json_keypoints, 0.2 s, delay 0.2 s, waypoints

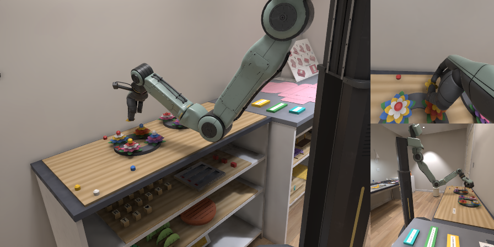R 636 -352 90, 22 6 -97, 24 -97 0, 2, tips 23 41 129, 24 69 130, 8 54 76, -14 51 67. Base. Camera 324 800 514, 6 -93 -37, -100 -4 -6
{"arm": {"points": [609.5, -358.6, 206.8, 633.3, -341.2, 89.9, 638.6, -362.5, 89.9], "thumb": [22.5, 40.7, 128.6], "index": [24.3, 69.3, 130.5], "middle": [8.3, 54.2, 75.6], "ring": [-13.7, 51.2, 67.2]}, "base": [0.0, 0.0, 0.000]}

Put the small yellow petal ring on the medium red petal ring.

{"arm": {"points": [561.1, -385.5, 206.6, 584.3, -367.8, 89.8, 590.1, -386.9, 89.8], "thumb": [23.1, 46.0, 125.9], "index": [25.2, 64.0, 127.8], "middle": [8.3, 53.9, 76.4], "ring": [-13.7, 51.2, 67.1]}, "base": [0.0, 0.0, 0.001]}
